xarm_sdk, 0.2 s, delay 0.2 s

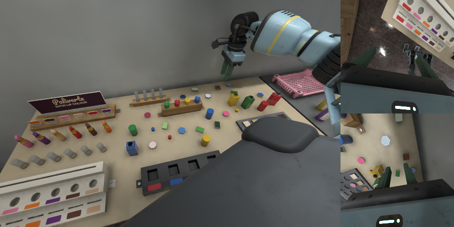R 522 -560 898, 1 1 -100, 90 -44 0, 34. L 335 369 978, 0 0 -100, 0 -100 0, 110. Base. Head -32 50. Camera 195 -41 1260, 55 -34 -77, -53 -85 0
right.set_servo_cartesian([522.1, -559.9, 898.4, 180.0, -0.9, 63.9])
right.set_gripper_position(266)
left.set_servo_cartesian([334.8, 369.5, 978.0, -180.0, 0.0, 0.1])
left.set_gripper_position(850)
base.move(0.0, 0.0, 0.0)
head.move(-32.1, 50.0)

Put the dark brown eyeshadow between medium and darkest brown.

right.set_servo_cartesian([550.3, -584.0, 850.1, 179.5, -0.7, 63.0])
left.set_servo_cartesian([334.9, 369.5, 978.0, -180.0, 0.0, 0.1])
